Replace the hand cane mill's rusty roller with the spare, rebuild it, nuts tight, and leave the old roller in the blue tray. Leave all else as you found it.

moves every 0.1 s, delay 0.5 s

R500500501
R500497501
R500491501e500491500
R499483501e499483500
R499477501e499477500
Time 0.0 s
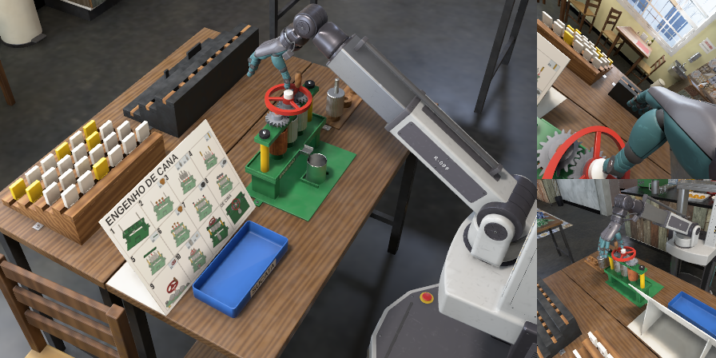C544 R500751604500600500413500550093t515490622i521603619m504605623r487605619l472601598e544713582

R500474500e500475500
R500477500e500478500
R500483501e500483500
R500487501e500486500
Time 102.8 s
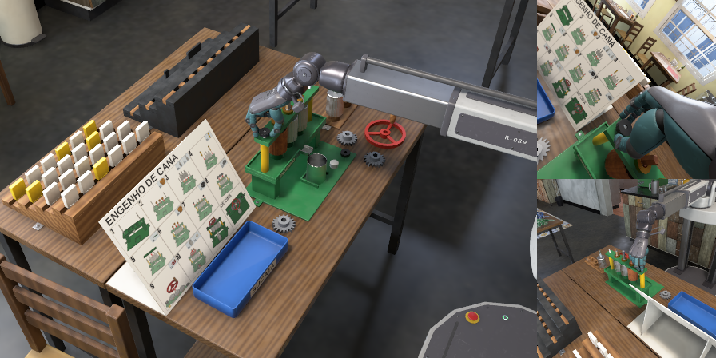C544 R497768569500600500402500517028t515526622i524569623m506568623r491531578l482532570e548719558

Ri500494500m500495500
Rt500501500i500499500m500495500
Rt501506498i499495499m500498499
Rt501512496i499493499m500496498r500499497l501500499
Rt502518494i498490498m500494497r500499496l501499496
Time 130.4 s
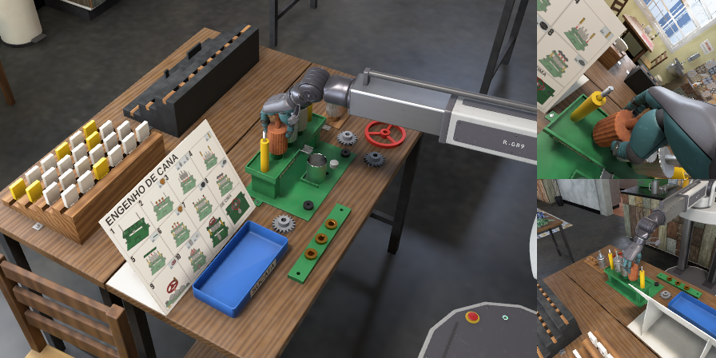C544 R506776583507599511415500552048t515515622i524578623m505577623r492528567l484530558e551725556

hold
hold
R508493494
R516491487
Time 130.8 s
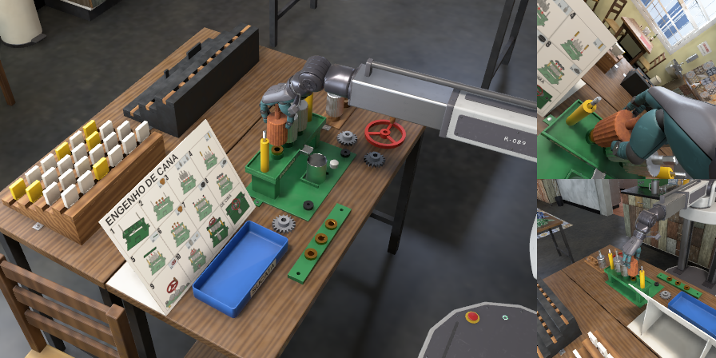C544 R506771583507599511415500552048t515515622i524578623m505577623r492529565l483531556e551721556

R525492481
R530495478
R526497477
R517499477501500499500
R504502474502500498500
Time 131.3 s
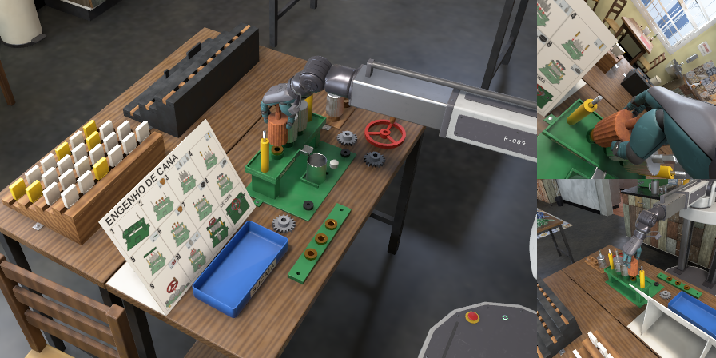C544 R509770580506599511415500552048t515515622i524578623m505577623r492529565l483531556e555720553

R492506470504500497500
R482509463506500496500
R478510458506500495500
R477511456507500495500
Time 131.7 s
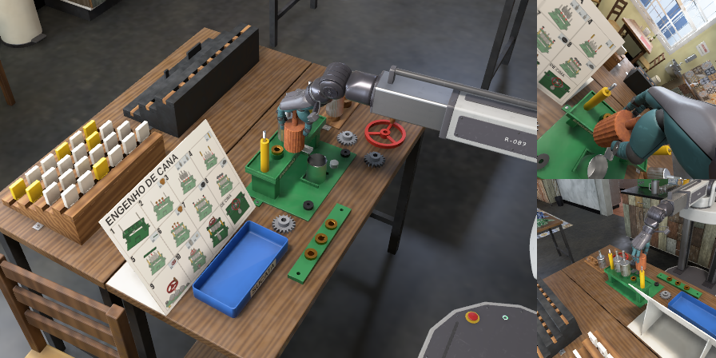C544 R520770570506599512415499552048t515515622i524578623m505577623r492529565l483531556e566720544

R477512455507501495500
R477513455507501496500
R478514456506500496500
R478515456506500496500
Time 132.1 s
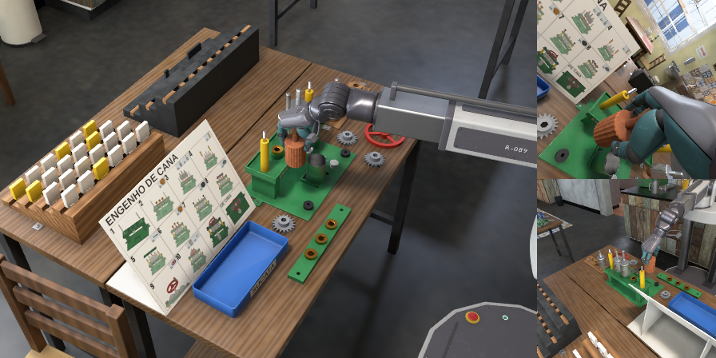C544 R515774557511598519415500552048t515515622i525578623m505577623r492529565l483531556e558724527

R478515457507500496500
R479514458507500496500
R481513462506500496500
R485509470504500497500
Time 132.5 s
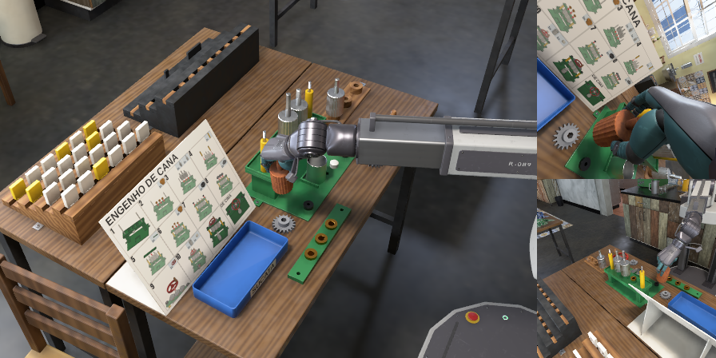C544 R505780537518594529415500553048t516515623i525578623m505577623r492529565l483531556e545732506

R490505480502500498500
R496501491501500499500
R499498498
hold
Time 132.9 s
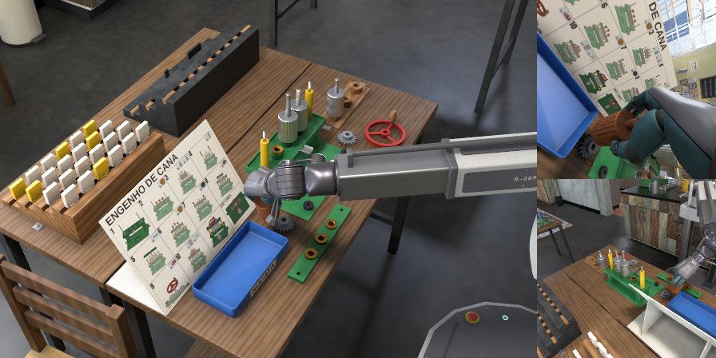C544 R494789517525588540415500553048t517515623i525578623m505577623r492529565l483531556e532740487

Rt501544482i496475495m501478493r500500498
hold
hold
hold
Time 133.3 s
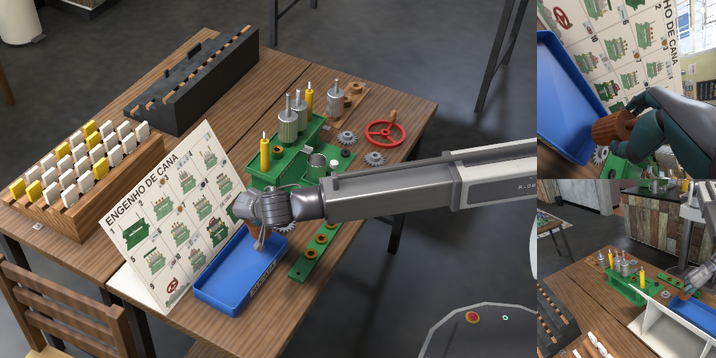C544 R492791511527587542415500553048t517515623i525578623m505577623r492529565l483531556e528743481

hold
R501496500
hold
hold
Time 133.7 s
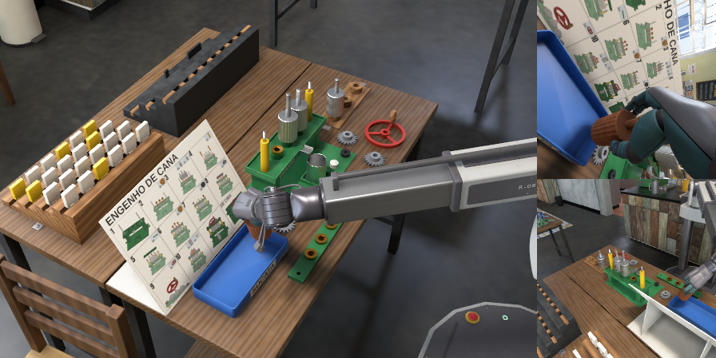C544 R492791511527587542415500553048t517515623i525578623m507577623r492528565l483531556e529743481

hold
R495503495
R490510490
R491515491501500500500
R495518495
R498521498
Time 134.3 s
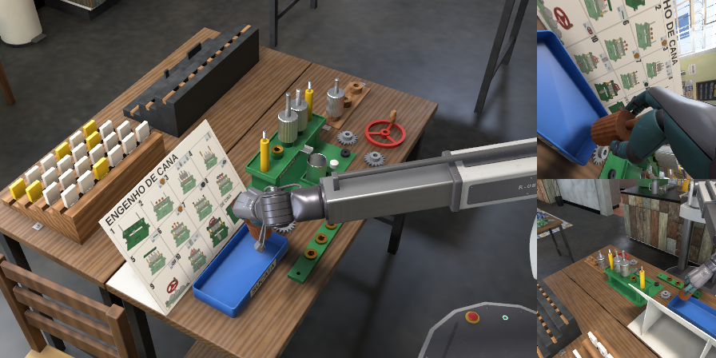C544 R492791511527587542415500553048t516515623i525578623m507577623r492528565l483531556e529742481

R499520499
R499515497
R497510494
R495507491
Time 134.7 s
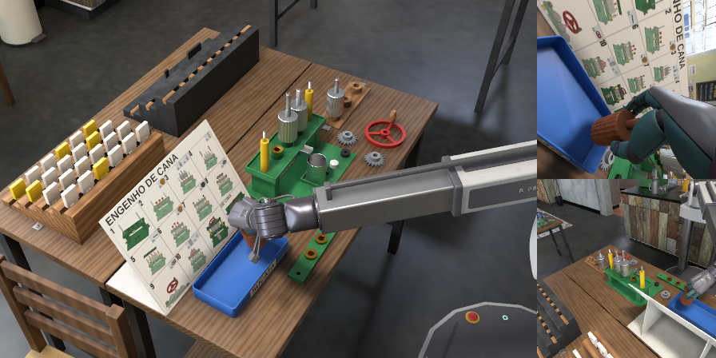C544 R488799508527586543415500553048t516515623i525578623m507577623r492528565l483531556e525749478

R493509489499500500500
R492510488498500500500
R493511489497500501500
R493511490495500503500
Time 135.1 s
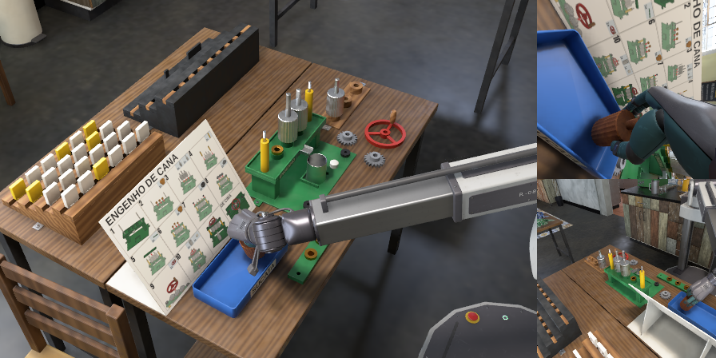C544 R487806506526586543415499553048t515515622i525578623m507577623r492528565l483531556e524756476

R493510490495501503500
R494513490495500503500t510544482m499476492
R494515491495500503500
R495516494494500503500
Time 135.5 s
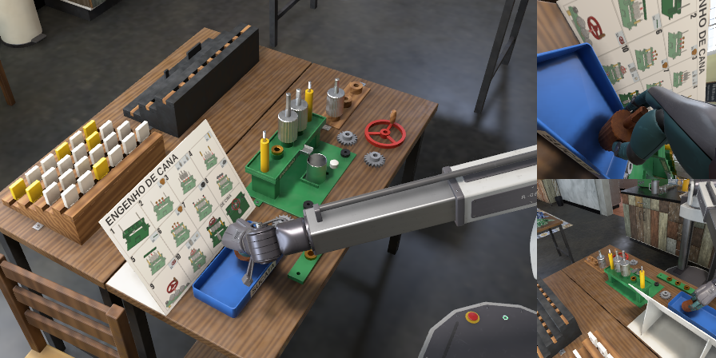C544 R483810500525588541415500553048t511515622i524578623m507578623r492528565l483531556e520759472

R496516496495500503500
R499509499
R501502501498500501500
hold
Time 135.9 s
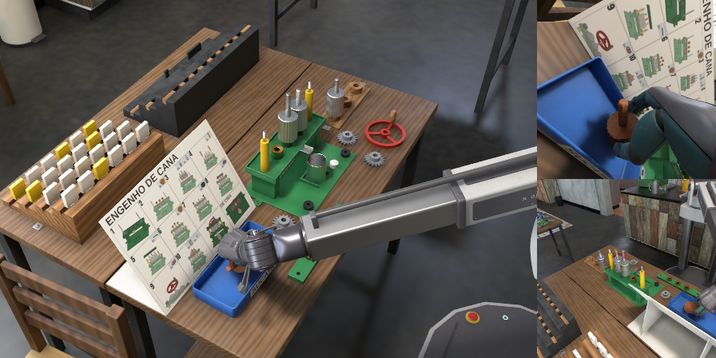C544 R480814495522590536416499554047t513515622i523576623m507578623r492528565l483531556e519761470

R501500502
R501502502t503535488i498482497m499483495
Rt501513498i499494500m500494499r500500499
R501501502t500499500i500501500m500501500r500500501l499500500
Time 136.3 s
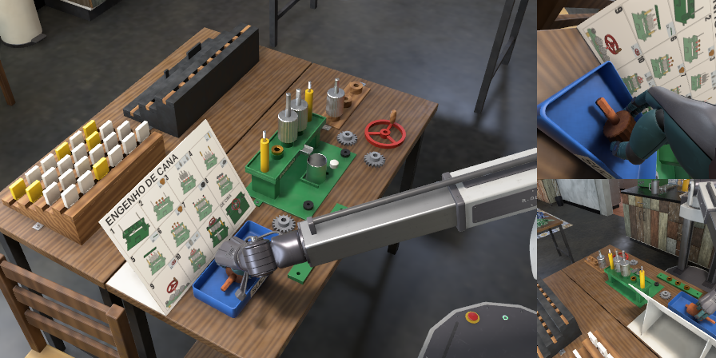C544 R479818493520592533415499553048t516514623i523578623m507577622r492528565l483531556e519764470

Rr499500500l500500499
Rr500500499l501500500
Rt500500499i500501500m500501500r500500499l501500500
R500498501t500498499i500503500m500503500
R500489501t499495499i500507500m500507500r500500503l500500502
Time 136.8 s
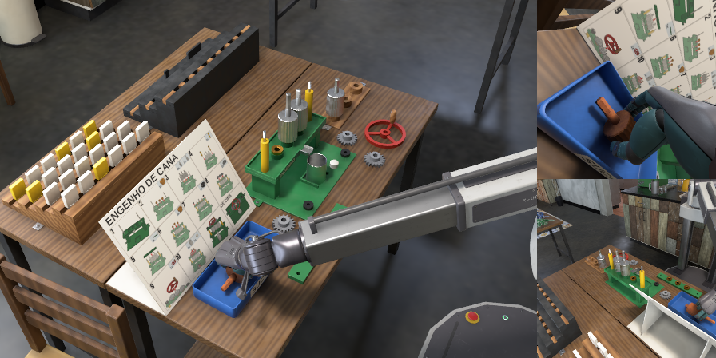C544 R479818494520593532415499553052t516512623i523580623m507579622r492528565l483531556e519764470

R500478501t499493499i501509499m500510500r500499505l499500509
R502467503t499493500i501510499m499511500r499502509l499500507
R504461508t500497500i501506499m499506500l500501509
R508463519499500500500t500500501i500502500m499502500r500501504l500501505
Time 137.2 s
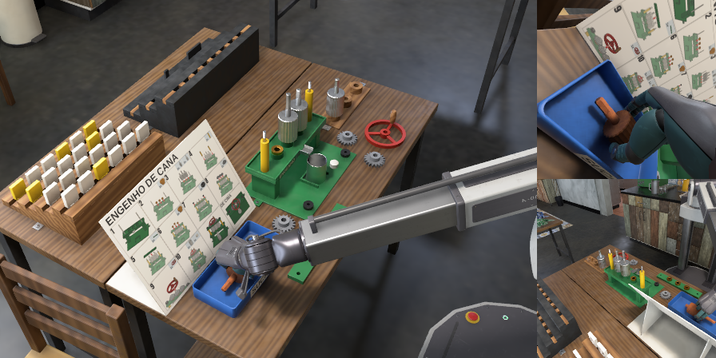C544 R479818494520593532416500554055t516511622i523581623m507580622r492528565l483531556e519764470

R513468530i500499500m500499500r500501503l500501506
R517469537498500501500m500498500r500501503
R519470539t500501500
R519469541499500501500l500501502
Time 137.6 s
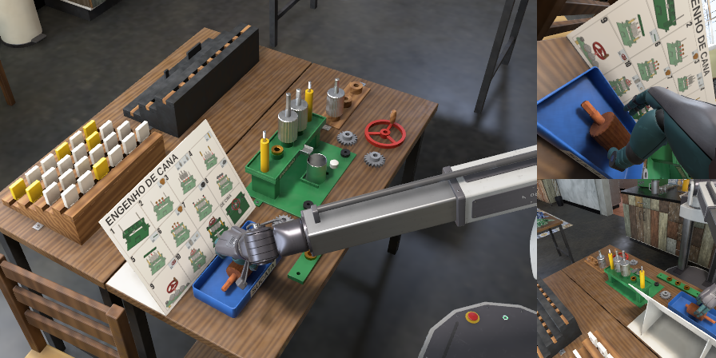C544 R480805495520593532415500553073t515503622i524591622m506592623r491530573l482531564e520753472

R519469542499500501500
R518469541498500501500
R518469541
R519470540499500501500
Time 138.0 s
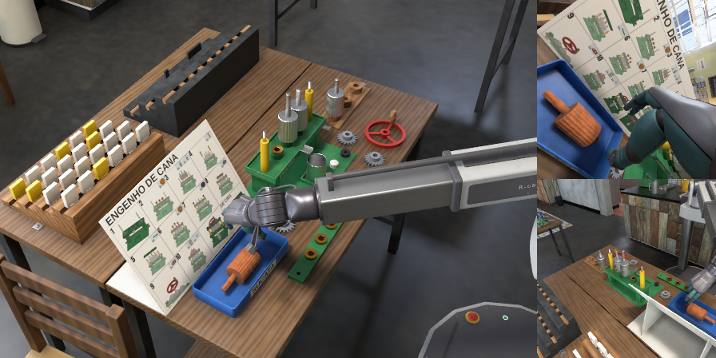C544 R488789512518594529415500553071t515504622i524590622m506590623r491531578l482532569e528740485

R519469541499500501500
R519469541499500501500
R519470541498500501500
R519472542
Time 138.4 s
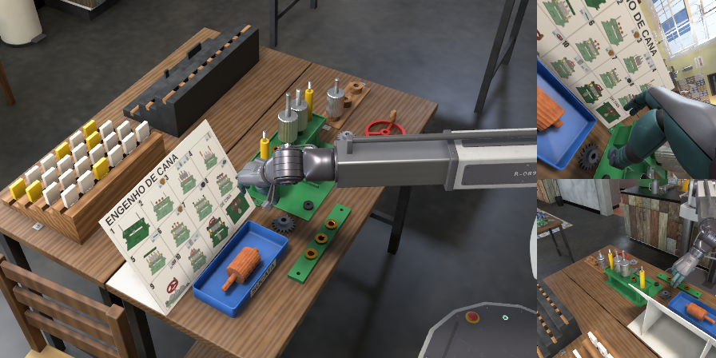C544 R496776529517595527415500553070t515505622i524590622m506590623r491531578l482532570e537728502

R520474544499500500500
R521477545499500501500
R521481546498500501500
R520483545498500501500
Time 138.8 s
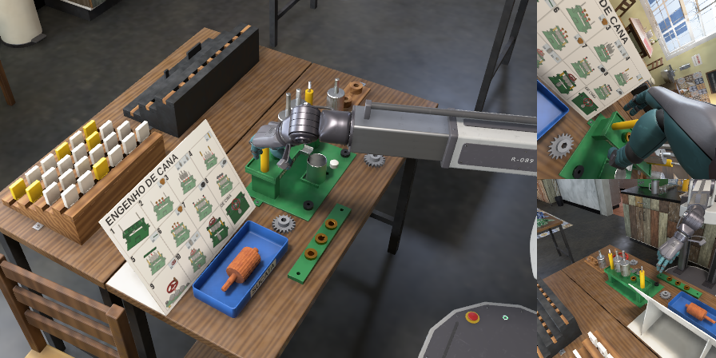C544 R504764545515596525415500553070t515505622i524590622m506590623r491531578l482532570e547716518

R519484543499500501500
R516488535499500501500
R512492527
R511496524
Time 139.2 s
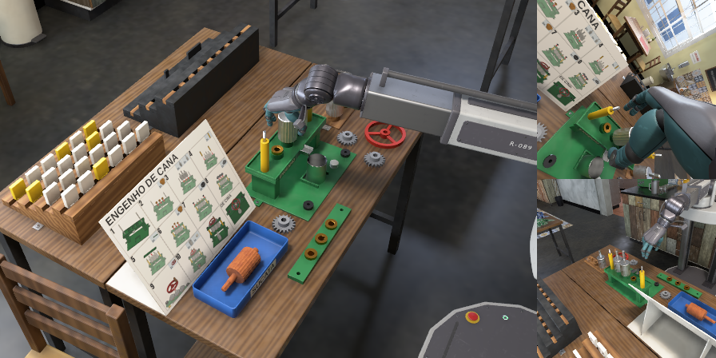C544 R514753567514597522415500553070t515505622i524590622m506590623r491531578l482532570e555707535

R512499526499500500500
R515500533498500501500
R517500537
R515500532499500501500
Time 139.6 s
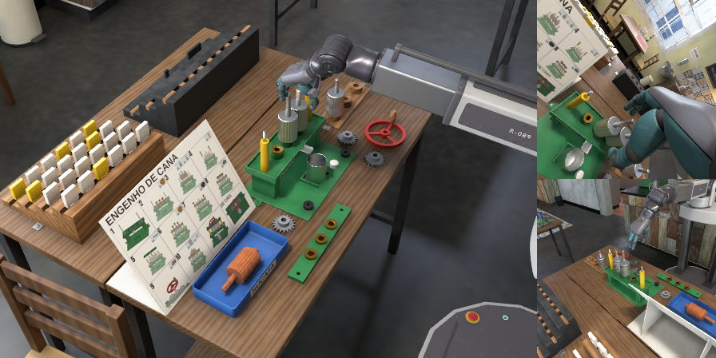C544 R520748579512597520415500552070t515505622i524590622m506590623r491531578l482532570e562703548

R511502525
R511506525
R514509530499500501500
R518513537498500501500
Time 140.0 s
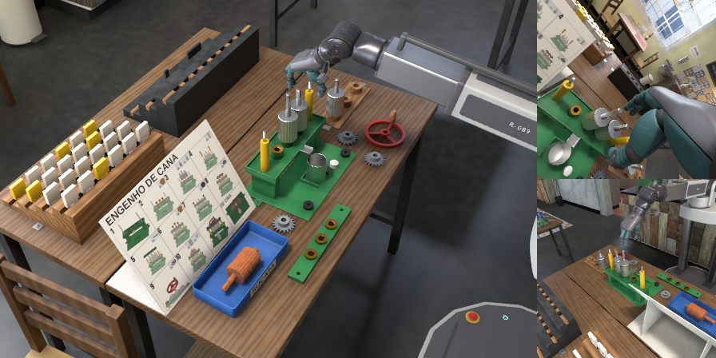C544 R527748593512598519415500552070t515505622i524590622m506590623r491531578l482532570e568702561

R520516544498500501500
R521518546
R521519546499500501500
R520524544498500501500
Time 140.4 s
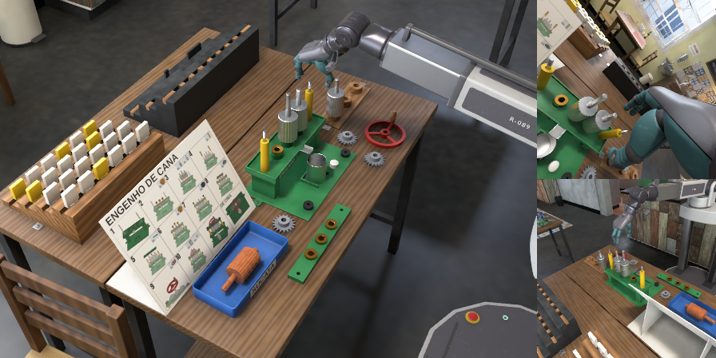C544 R532750605510598517415500552070t515505622i524590622m506590623r491531578l482532570e573704571

R519529541498500501500
R518532539499500501500
R518533537499500501500
R517533536
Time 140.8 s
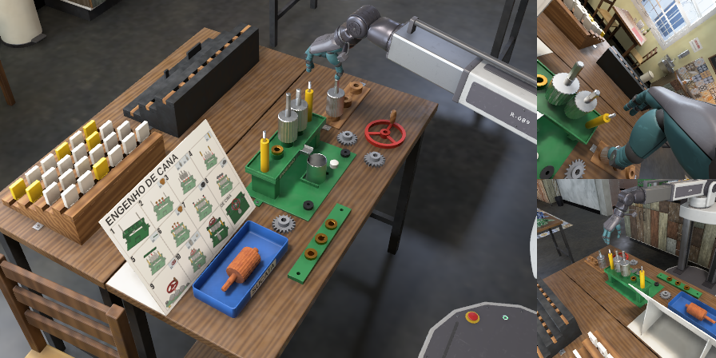C544 R541758624509599514415500552070t515505622i524590622m506590623r491531578l482532570e581710589

R515529532499500501500
R509517520
R503506506
R500500500
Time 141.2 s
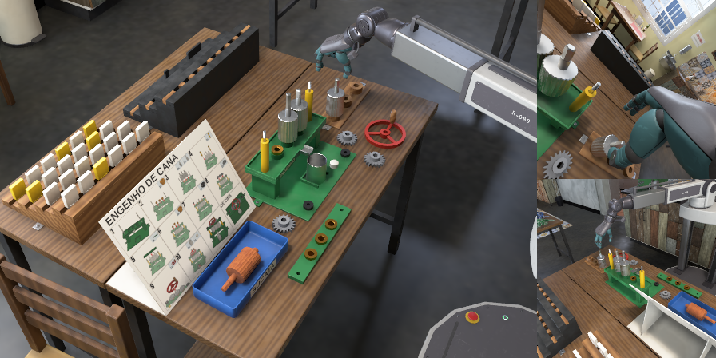C544 R550772641507599512414500552070t515505622i524590622m506590623r491531578l482532570e588722606

hold
hold
hold
R499500500
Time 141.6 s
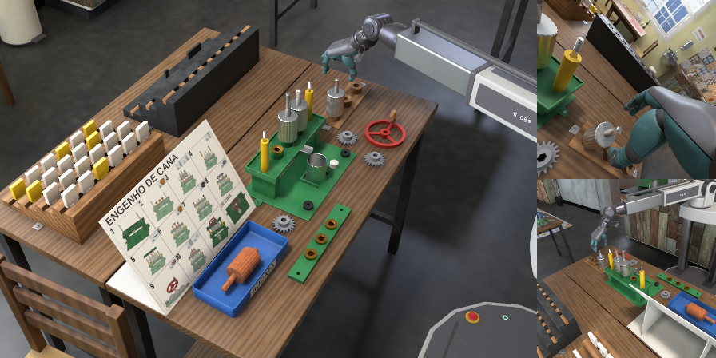C544 R554780650506599510414500552070t515505622i524590622m506590623r491531578l482532570e592729615

R498500499
hold
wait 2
R503506507
R506511513
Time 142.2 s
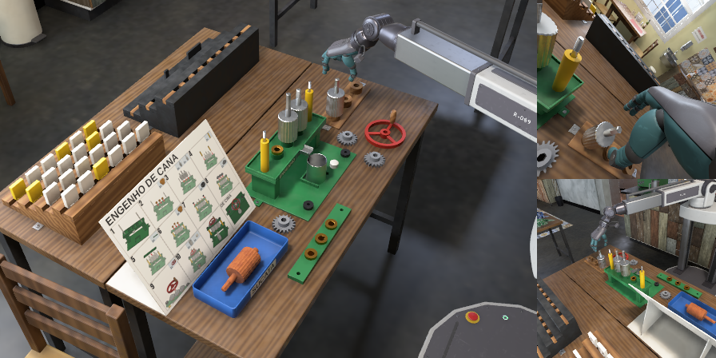C544 R554780650506599511414500552070t515505622i524590622m506590623r491531578l482532570e592729614

R504509510
hold
hold
hold
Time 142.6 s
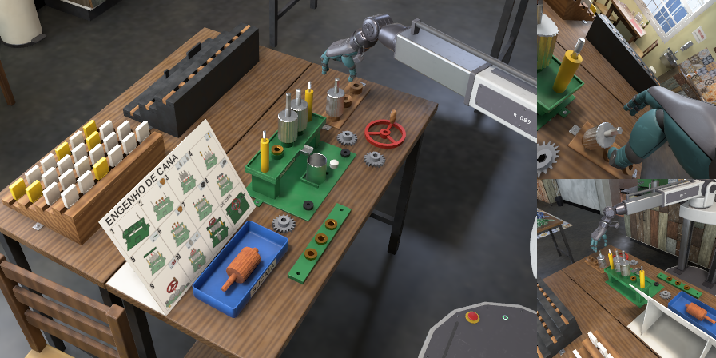C544 R554782652506599511414500552070t515505622i524590622m506590623r491531578l482532570e592730615

hold
R498509500
R497519499
R497525499
R498528500
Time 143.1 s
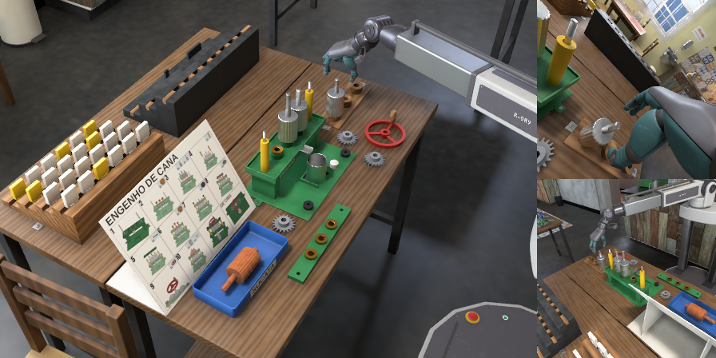C544 R555783654506599511414500552070t515505622i524590622m506590623r491531578l482532570e593732617

R499528500
R499524500
R499519499
R500514500
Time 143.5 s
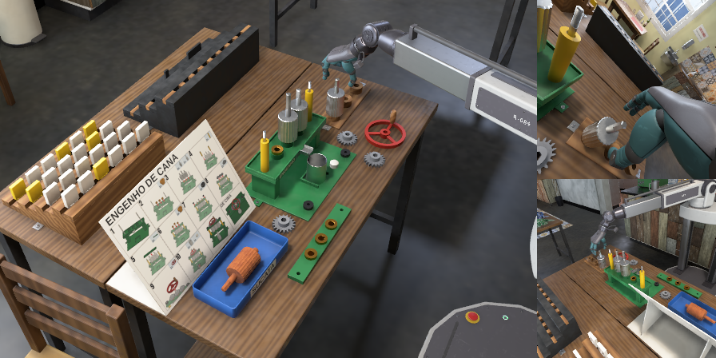C544 R554792653506599511414500552070t515505622i524590622m506590623r491531578l482532570e592737617

R500508500
hold
hold
hold
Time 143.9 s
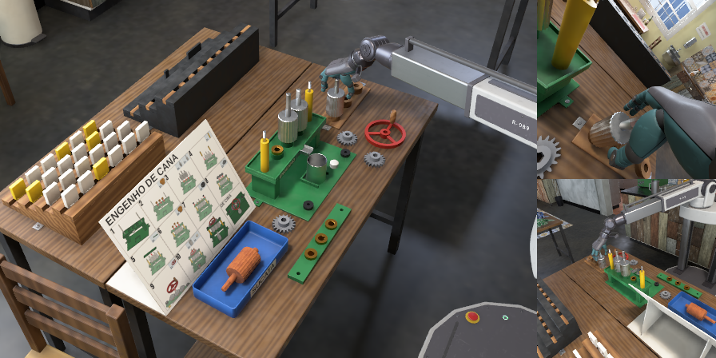C544 R554801653506599511414500552070t515505622i524590622m506590623r491531578l482532570e592747617

Rt500503500i500491501m500496501
Rt500504500i500490501m500495501
Rt500504500m500495500
Rt500503500i500495500m500495500
Rt500503500i500501500m500495500
Rt500503500m500495500
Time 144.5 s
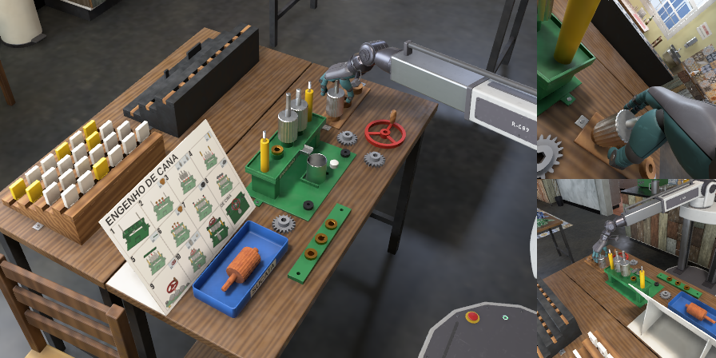C544 R554803653506599511414500552069t515505622i524589622m506589623r491531578l482532570e592749617

Rt500504500m500495500
Rt500504500i500501500m500499500
Rt500504500i500501500
Rt500504500
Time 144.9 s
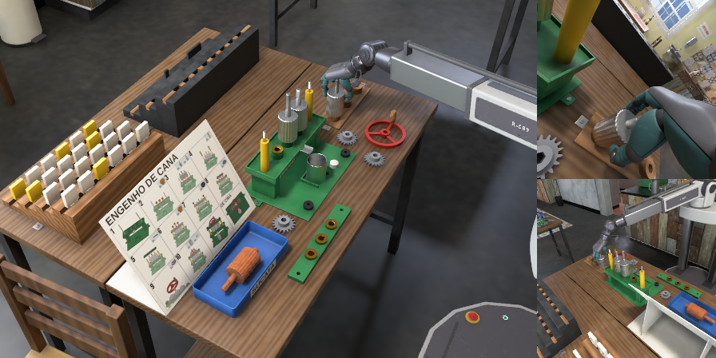C544 R554803653506599511414500552058t515509622i524581623m506583623r491531578l482532570e592748617

Rt500507499i500497500m500494499
Rt501523494i499488499m500485496r500499496l501499498
Rt503538487i498479498m499477493l501499496
Rt504542484i498478498m499475492r500499496l502499496
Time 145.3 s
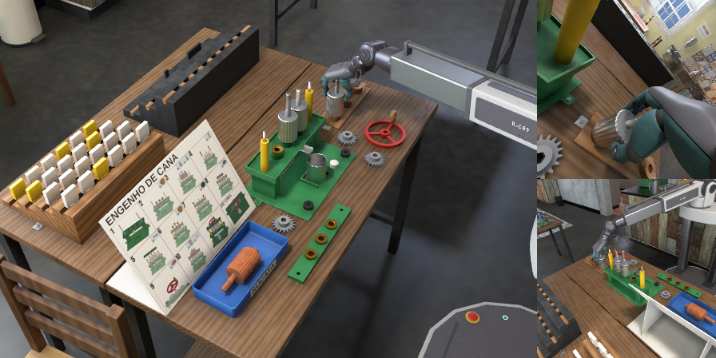C544 R554803653506599511414500552054t515514622i524583623m506582623r491531578l482532570e592748617

Rt504543483i498478497m499474492r500499496l502500496
Rr500499496l502500496
Rr500499496l501499496
Rt505542482r500499496l501499496
Rr500499496l500499496
R500497500
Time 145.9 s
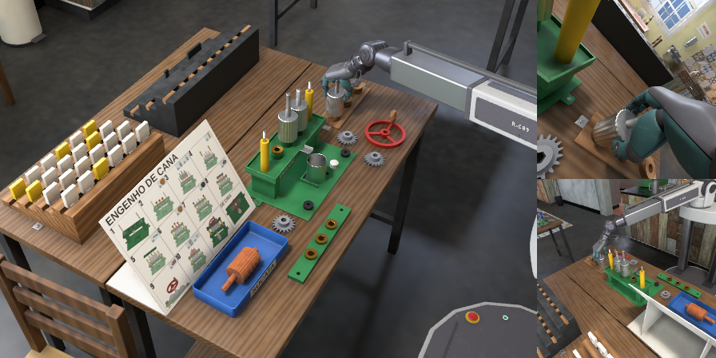C544 R554803653506599511414500552048t515517622i524580623m505580623r492530573l483531564e592748617

R500491500r500499496l500500498
R500484500
R500478500t503543482r500500496l500501499
R500476500
R499479500
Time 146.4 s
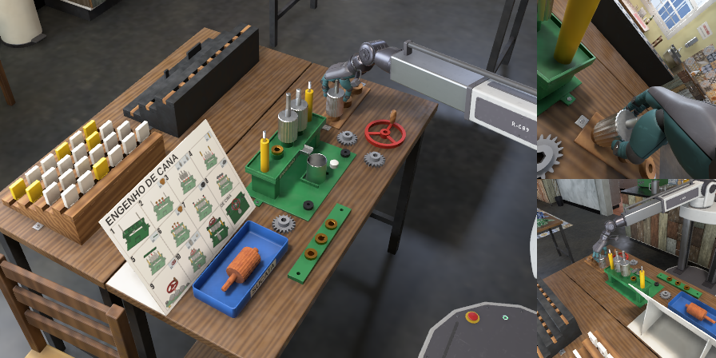C544 R554803653507599510414500552048t515517622i524580623m505579623r492529569l484530559e592748617

R500485499
R500493499
hold
Rt502543482m501476492r500501498
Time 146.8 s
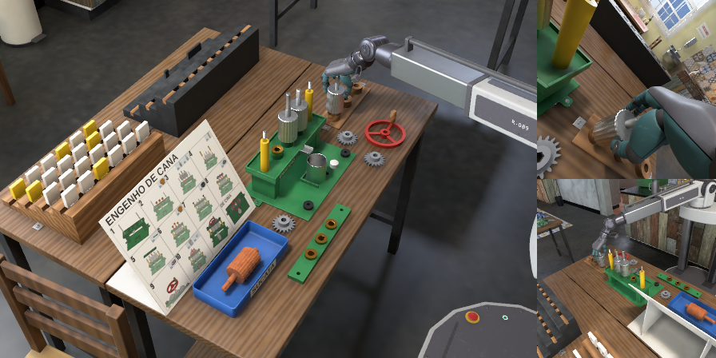C544 R554796653507599511414500552048t516516622i524580623m505579623r492528565l483531557e592742617

hold
hold
hold
hold
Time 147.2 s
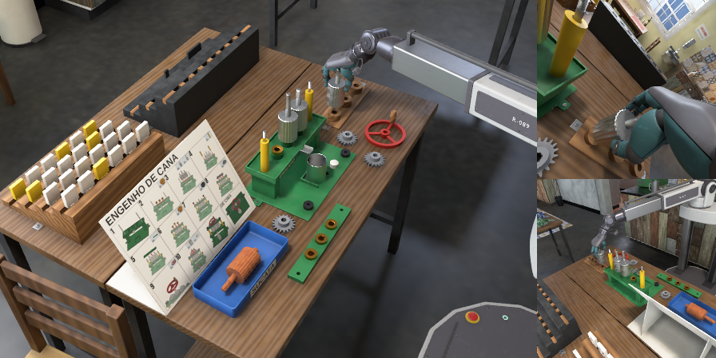C544 R554793653507599511414500552048t516516622i524580623m505579623r492528565l483531557e592740617

hold
R501496499
hold
hold
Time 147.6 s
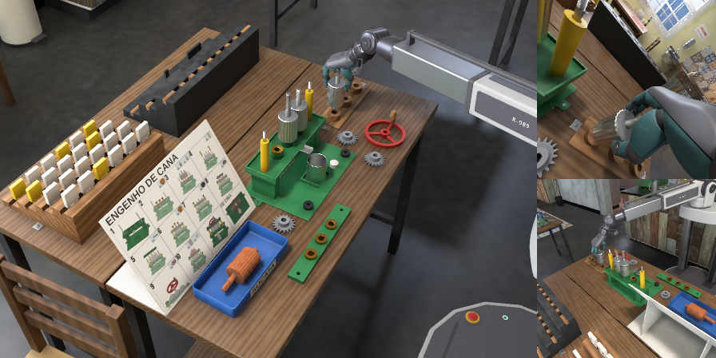C544 R554793653506599511414500552048t515516622i524580623m506579623r492529564l483531557e592740617

hold
R497487494
R495476487
R493464481
R492457476
R490452474
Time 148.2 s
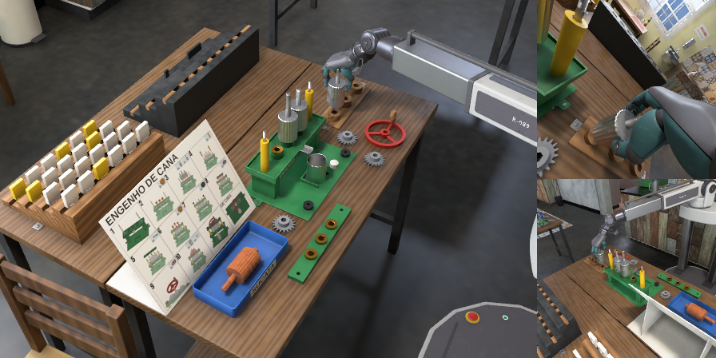C544 R554793653506599511414500552048t515516622i524580623m506579623r492529564l483531557e592740617

R490452473
R490452474499500500500
R490452474
R490453475
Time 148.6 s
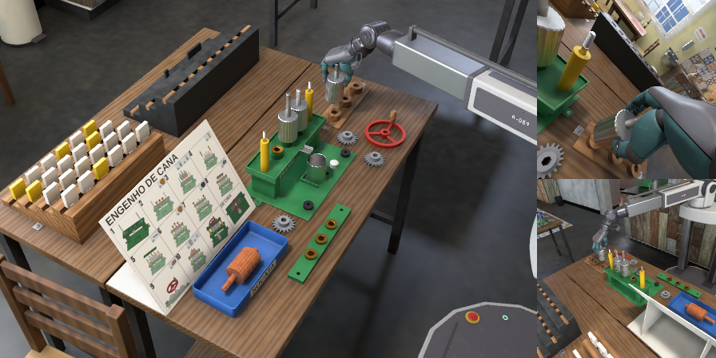C544 R551777644506599511414500552048t515516622i524580623m506579623r492529564l483531557e590728610

R490456476
R493465481
R494475485
R494486484
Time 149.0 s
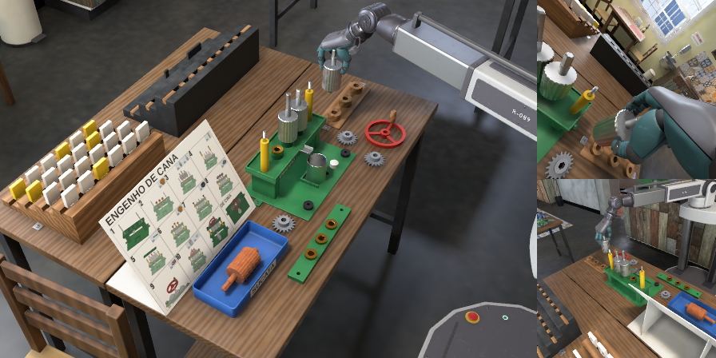C544 R547759634506599510414500552048t515516622i524580623m506579623r492529564l483531557e587711599

R492494479
R488498471
R485498463
R483500456
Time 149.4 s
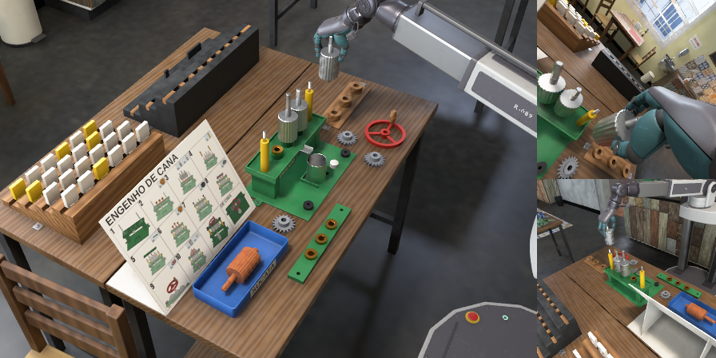C544 R543744624506599510415500552048t515516622i524580623m506579623r492529564l483531557e584699592

R482503453
R481505451
R482507452
R483515455
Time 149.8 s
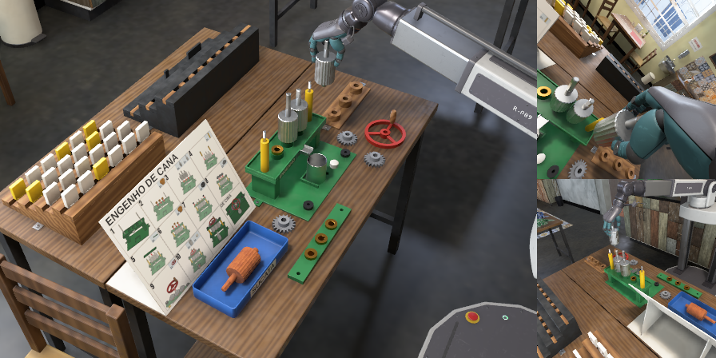C544 R537745610506599510414500552048t515516622i524580623m506579623r492529564l483531557e580699581

R484524459
R487530466
R489533473
R490528481
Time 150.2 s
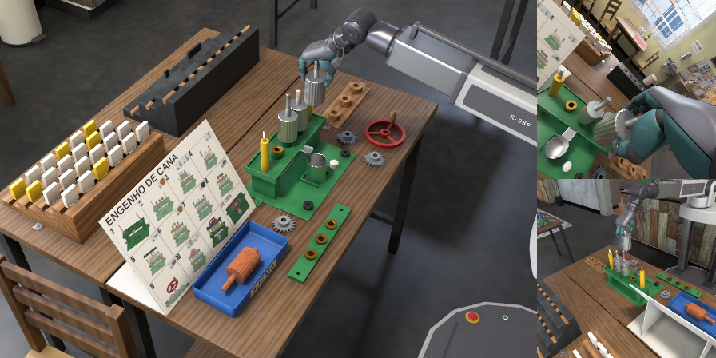C544 R529749589506599510415500552048t515516622i524580623m506579623r492529564l483531557e574702562

R488520489
R483511501
R478505511
R474502517
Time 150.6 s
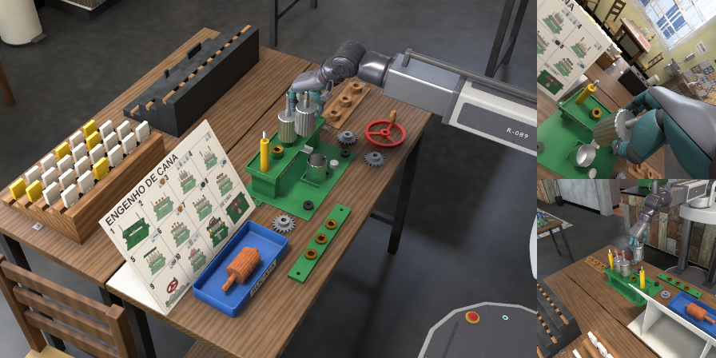C544 R524762576507599510415500552048t515516622i524580623m506579623r492529564l483531557e569713549

R473501520
R479501518
R486501514t505543482i497478497
R493499508
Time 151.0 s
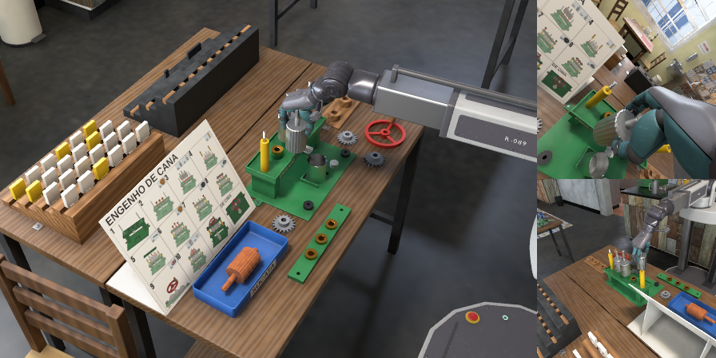C544 R516769575507599510414500552048t515516622i524580623m506579623r492529564l483531557e562720549

hold
hold
R501496500500500501500
hold
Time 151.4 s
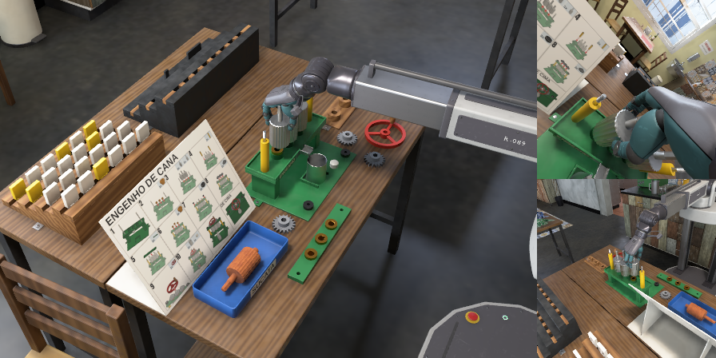C544 R506772583507599510414501552048t515516622i524580623m506579623r492529564l483531557e552721556

hold
hold
hold
R501496501
